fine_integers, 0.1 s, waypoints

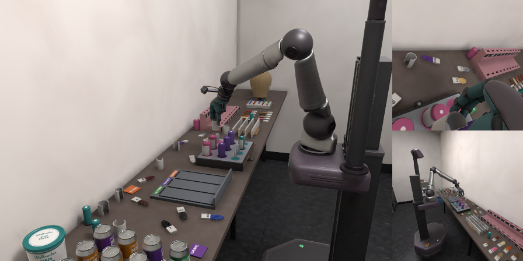R 502 -107 197, 1 1 -100, 60 -80 -1, 33, tips 15 22 124, 24 70 125, 7 69 125, -10 42 56, -22 42 51. Base. Camera 104 1250 642, 33 -89 -33, -94 -34 -3
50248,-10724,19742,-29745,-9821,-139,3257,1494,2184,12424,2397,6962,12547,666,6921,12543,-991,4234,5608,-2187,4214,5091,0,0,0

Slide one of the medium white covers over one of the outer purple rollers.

48055,-17955,18836,-30488,-7475,-74,1797,1792,4284,11825,2229,5894,12281,626,5872,12208,-997,4292,5603,-2137,4173,5116,32,-32,-2
